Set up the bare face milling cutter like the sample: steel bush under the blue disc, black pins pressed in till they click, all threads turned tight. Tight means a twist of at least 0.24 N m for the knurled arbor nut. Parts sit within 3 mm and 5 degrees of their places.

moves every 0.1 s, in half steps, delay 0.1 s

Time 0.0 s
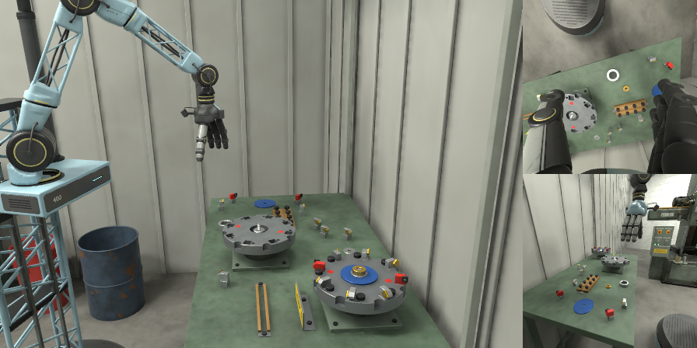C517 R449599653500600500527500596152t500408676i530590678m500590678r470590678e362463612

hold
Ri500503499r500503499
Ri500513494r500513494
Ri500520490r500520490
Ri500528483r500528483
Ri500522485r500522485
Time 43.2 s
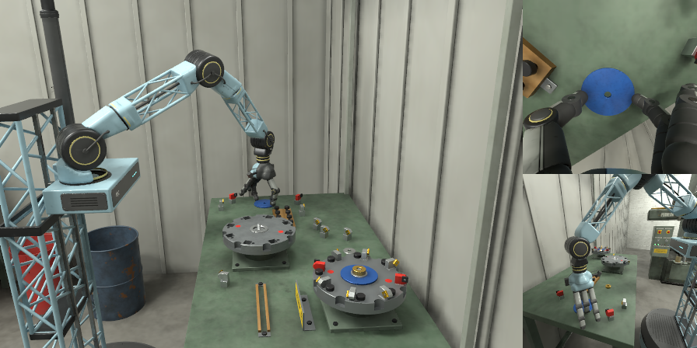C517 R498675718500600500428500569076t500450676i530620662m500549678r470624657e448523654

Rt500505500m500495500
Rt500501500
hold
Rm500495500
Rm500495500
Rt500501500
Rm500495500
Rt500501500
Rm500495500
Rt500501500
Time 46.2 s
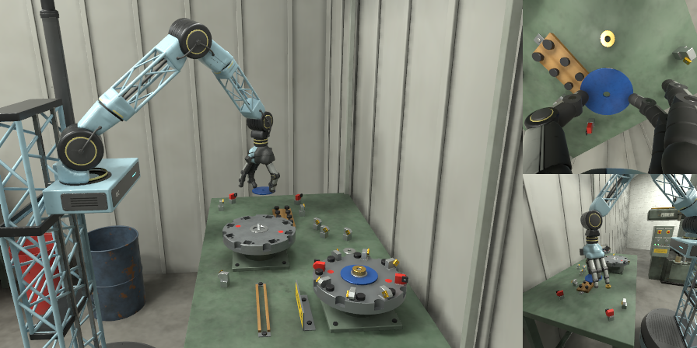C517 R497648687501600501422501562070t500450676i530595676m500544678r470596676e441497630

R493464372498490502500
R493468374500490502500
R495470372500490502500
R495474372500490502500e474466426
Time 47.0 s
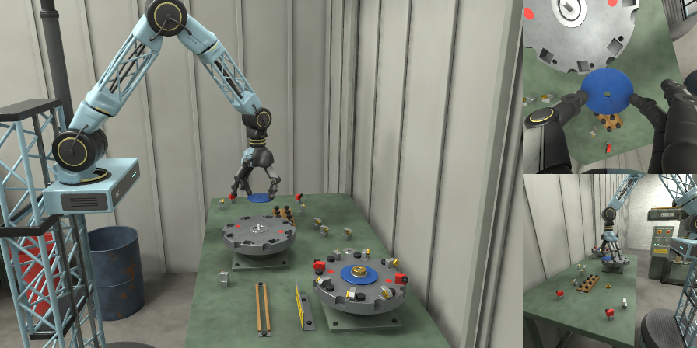C517 R495635632501600500413501549071t500450676i530595677m500544678r470595676e430478595

R493490372498490502500
R495498376498492502500
R495506386500492502500
R498516413500492500500
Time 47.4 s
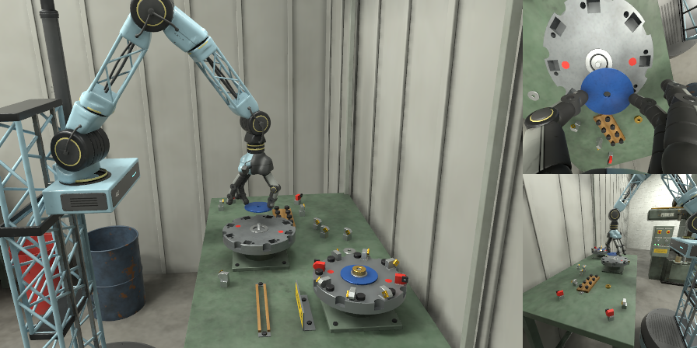C517 R494634605500600500409500542071t500449676i530595677m500544678r470595676e425475580

R497526447
R499530476
R499524492
R500514498
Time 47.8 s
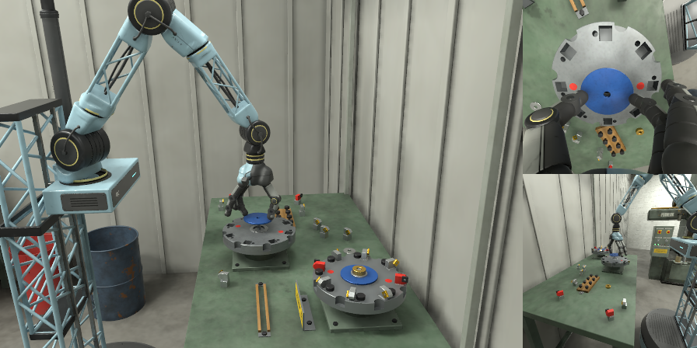C517 R493639594500600500408500540071t500449676i530595677m500544678r470595676e426477572

hold
hold
hold
hold
R500500500
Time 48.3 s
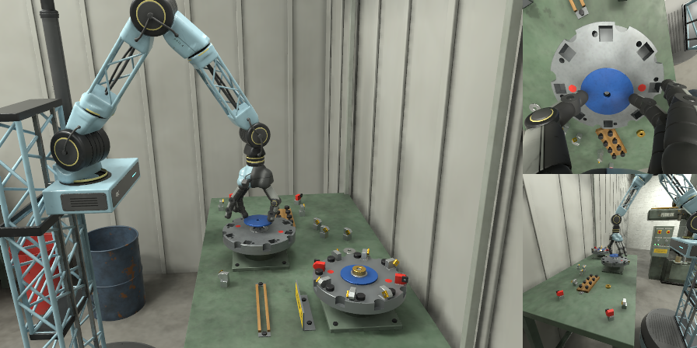C517 R493641594500600500408500540071t500449676i530595677m500544678r470595676e428478572

R500504500505500497500
R500506500507500495500
R500508498
R500510500
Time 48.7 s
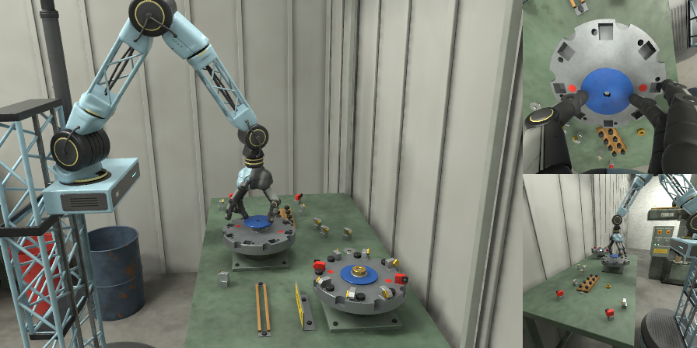C517 R493642594502600503408501540071t500449676i530595677m500544678r470595676e428478570

R502512502
R500510500
R500510500
R500510500
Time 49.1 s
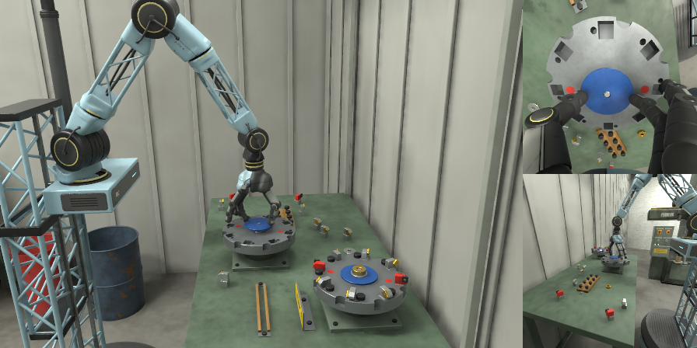C517 R494644594502600503408501540071t500449676i530595677m500544678r470595676e429480570

R500510500
R500510500
R500510500
R500510500
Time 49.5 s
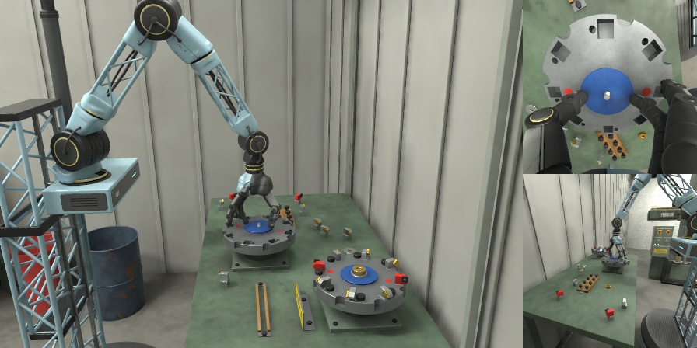C517 R494647595502600503408501540071t500449676i530595677m500544678r470595676e431481571

R500508500
R500500500
hold
hold
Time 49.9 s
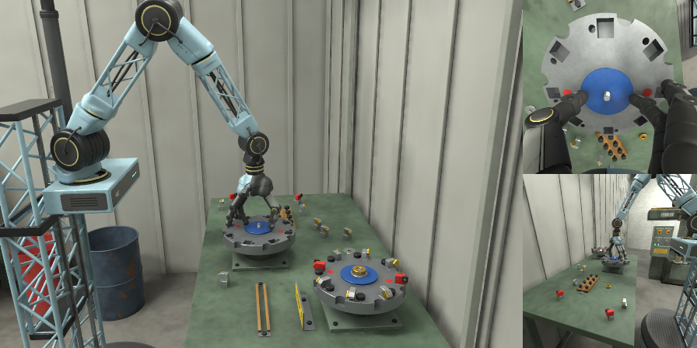C517 R494647595502600503408501540071t500449676i530595677m500544678r470595676e431481571

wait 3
R500498500
Rt500511498i500507496m500484497r500507497
Rt500501499i500517491m500499499r500517491
R500498500t500494499i500528482m500510500r500522486
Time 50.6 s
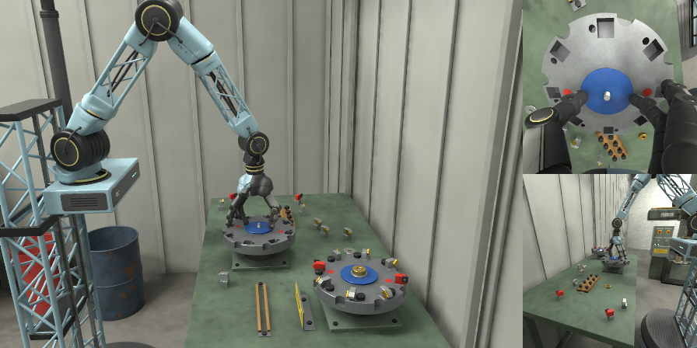C517 R494647595502600503408501540071t500449676i530596676m500544678r470596676e431481571

Rt500492500m500513500r500518488
Rt500492500i500511491r500514489
R500498500t500496500i500505495m500505500r500510492
R500488500r500506495
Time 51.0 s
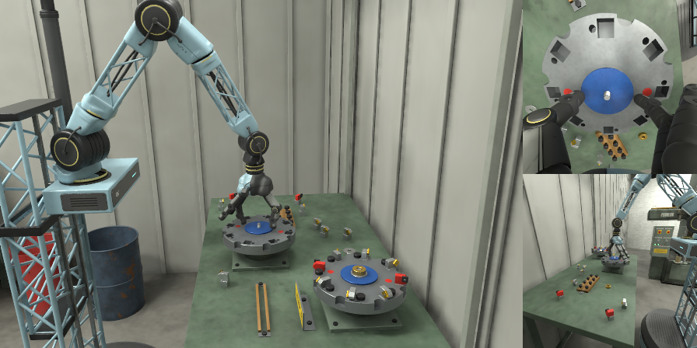C517 R494647595502600503408501540091t500442676i530622660m500556678r470620661e431481571

R502474500t500501500m500498500
R516458502t500505500m500495500
R536448503500498502500t500508500m500491500
R572456506t500510500m500489500
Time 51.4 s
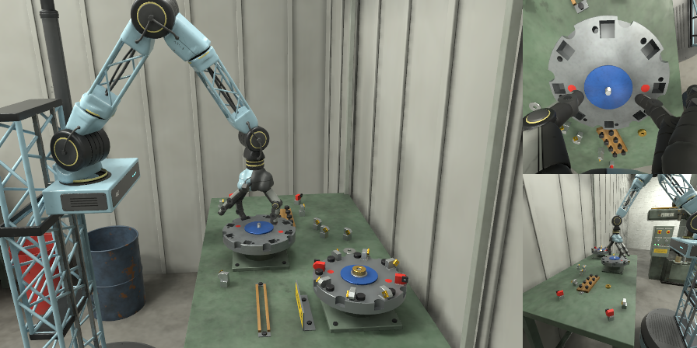C517 R495642595503600503408501540089t500442676i530624657m500555678r470625657e428479570

R604474508t500511500m500489500
R622496509498500502500t500511500m500489500
R624508511t500511500m500488500
R623518513498498500500t500512500m500488500
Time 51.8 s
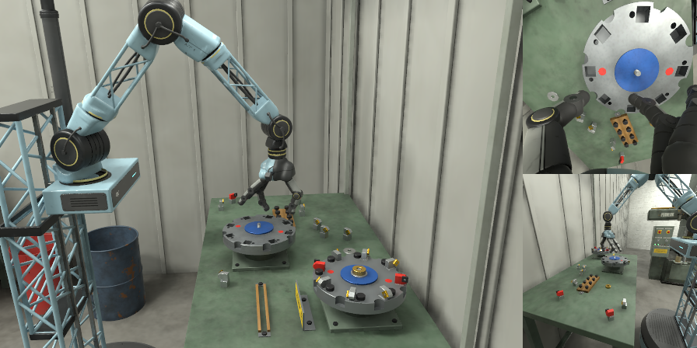C517 R515635596501600502408500539065t500454676i530624657m500542678r470625657e435485569

R624526509t500512500m500488500
R622536509t500513500m500494500
R620542510498498498500t500506500m500495500
R614548511t500506500m500496500
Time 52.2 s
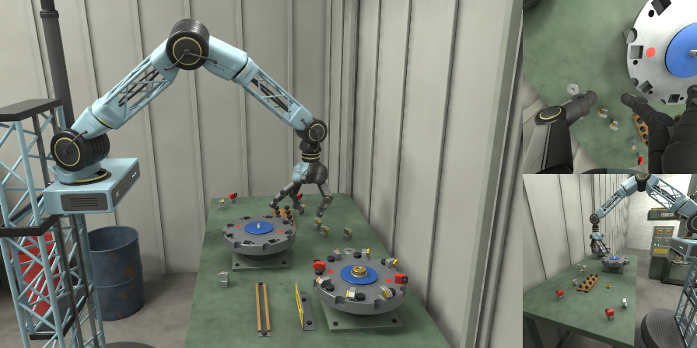C517 R542640598500600502408499538038t500467676i530624657m500529678r470625657e452503570

R610554511t500503499i500499501m500494499r500499501e567602541
R598564507498500498500t500502500i500501500m500499500r500499500e562606547
R584570509496498497500t500502500m500499500
R558566506r500501499
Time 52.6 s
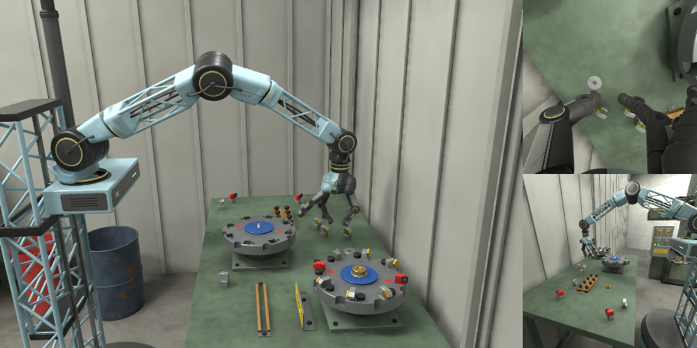C517 R567654600498600501407498538029t500472676i530625657m500524678r470623659e470532579

R530556502r500503497
R510538499r500503497
R502524500r500505496
R502510500r500503497
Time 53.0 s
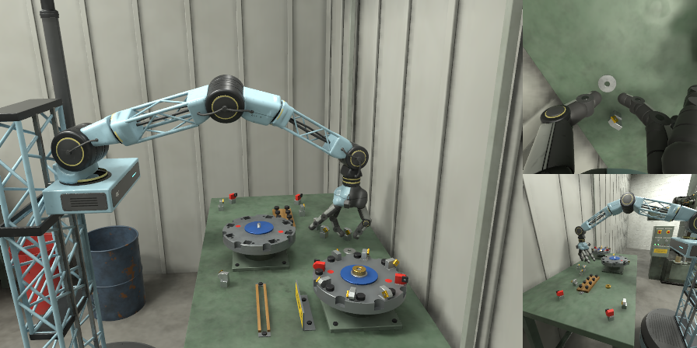C517 R573664600499600500407499537028t500473676i530625656m500524678r470621661e473541581

hold
Rr500504496
hold
Rr500505496
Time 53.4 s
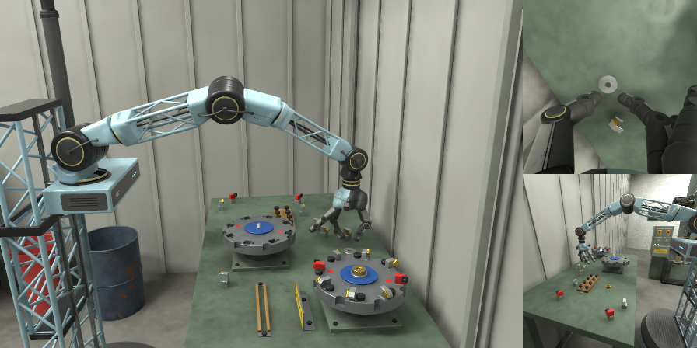C517 R573665600500600500407500537028t500473676i530625656m500524678r470620661e473541581

R499510496r500505496
R499524494r500504496
R499534494502500500500r500501499
R501538496r500502498
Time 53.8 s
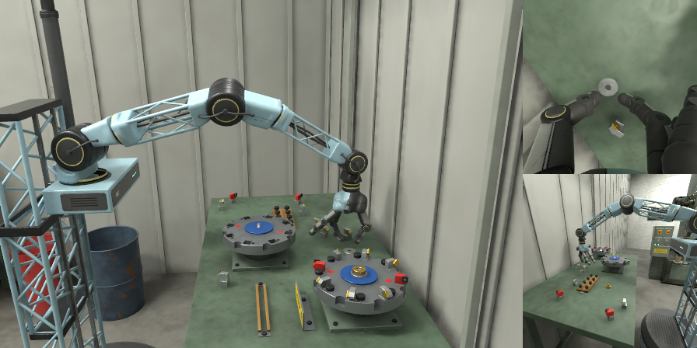C517 R573669600500600500407500537028t500473676i530625656m500524678r470623659e473543581

R501532496
R500524498t500502500m500499500r500502498
R498516500t500505500m500495500
R500508500t500505500
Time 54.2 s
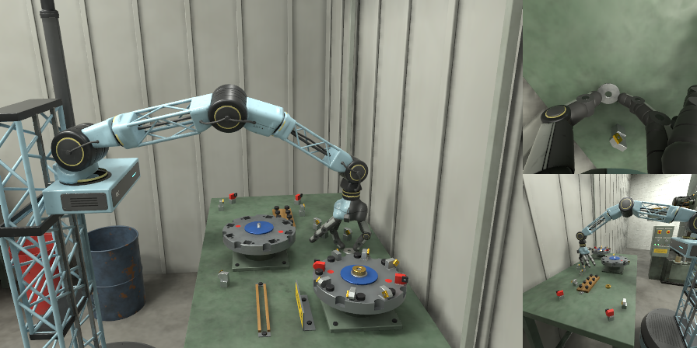C517 R573675599500600500407500537026t500474676i530625656m500524678r470622659e475548580

Rt500505500m500495500
Rt500506500m500495500
R498504500t500505500m500495500
Rt500502499i500499501m500497499
Rt500507497i500496503m500488496r500501499
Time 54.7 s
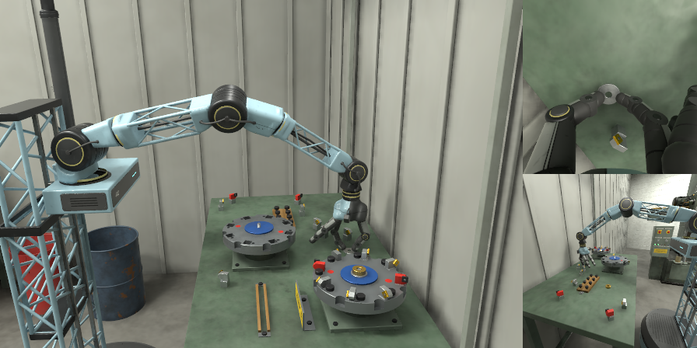C517 R573675599500600500407500537018t500479677i530625656m500520679r470622660e475548580

Rt500513495i500493506m500481492r500497503
Rt500515494i500493506m500477490r500493505
R498494500i500492506r500492506
R498480500i500492506r500492506
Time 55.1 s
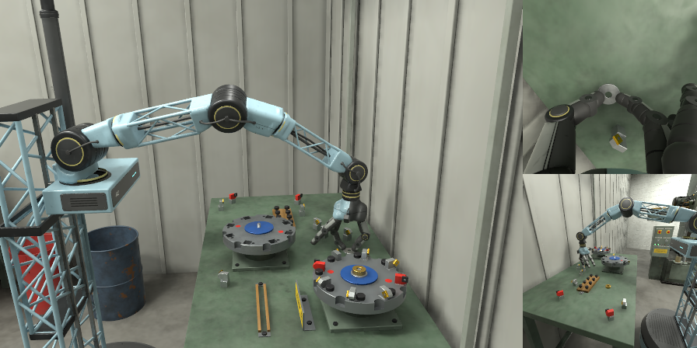C517 R573675599500600500407500537018t500478676i530619662m500520679r470616664e475548580

R500452500i500492506r500492505
R496428499i500492505r500492505
R480408497i500492505r500493504
R458398496500502500500i500492505r500493504
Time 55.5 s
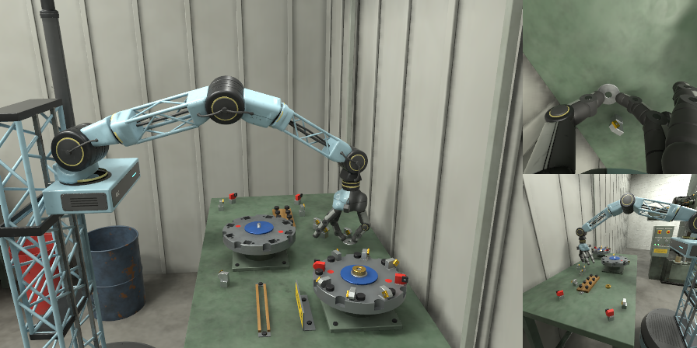C517 R572664599500600500407500537018t500478676i530608670m500520679r470606671e473541580

R432402495i500492505r500493504e451392463
R412418494e441392456
R398436490
R390446493
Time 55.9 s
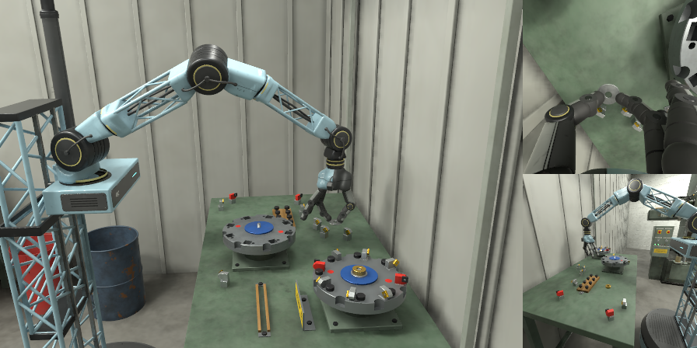C517 R554643598502600500407501538018t500478676i530600675m500520679r470599675e458512572

R384456492499502504500
R382464492
R378474491
R376480493
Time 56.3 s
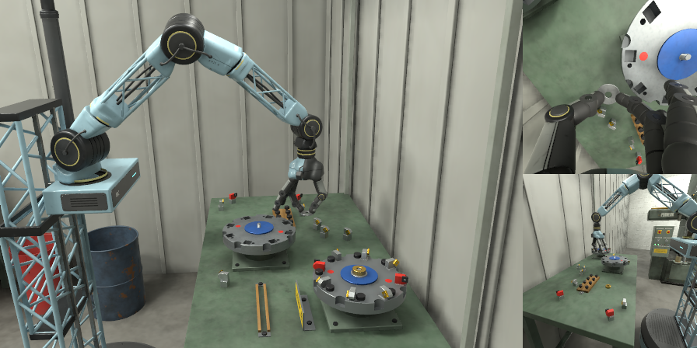C517 R532635597501600500408501538018t500478676i530599675m500520679r470599675e447496570

R376488491502502502500
R378496491
R390506491
R406516493
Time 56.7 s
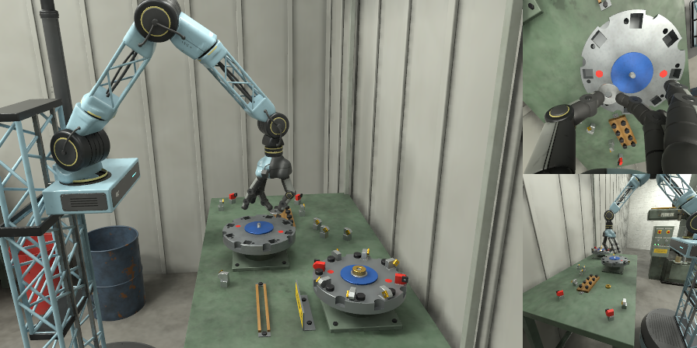C517 R503634595501600500408501539018t500478676i530599675m500520679r470599675e428479569

R436526495
R464532497
R486528500
R496520499
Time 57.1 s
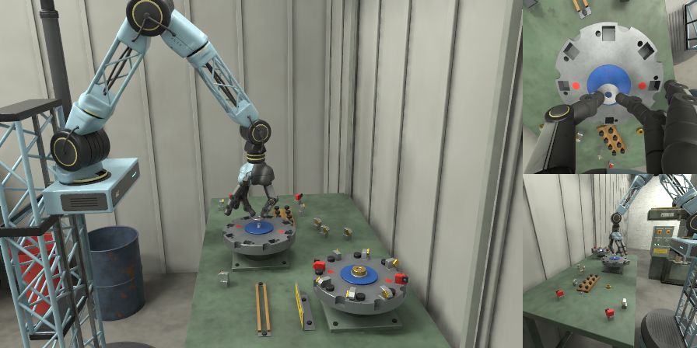C517 R494640594501600500408500539018t500478676i530599675m500520679r470599675e427478569

R500510500
hold
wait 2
R500500500
R502504500
